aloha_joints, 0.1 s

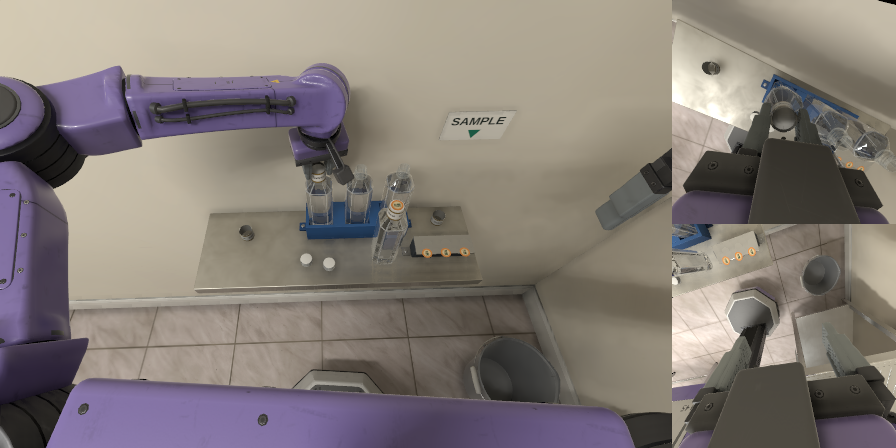R joints 145 89 70 125 7 -164 115, 333 -364 401, 0 0 -100, 0 -100 0, 94. L joints 106 24 74 96 -63 -95 119, 538 62 232, 24 9 -97, 34 -94 0, 33. Torso joints 785. Base. Head 3 59. Camera 118 3 705, 52 3 -85, 5 -100 0
[1.850, 0.423, 1.287, 1.667, -1.093, -1.654, 2.081, 0.36, 2.539, 1.550, 1.226, 2.175, 0.122, -2.855, 2.013, 1.00, 0.785, 0.000, 0.000, 0.000, 0.051, 1.021]

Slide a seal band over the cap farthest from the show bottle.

[1.842, 0.422, 1.279, 1.670, -1.109, -1.640, 2.082, 0.33, 2.539, 1.550, 1.226, 2.175, 0.123, -2.856, 2.014, 1.00, 0.785, 0.000, 0.000, 0.000, 0.049, 1.021]
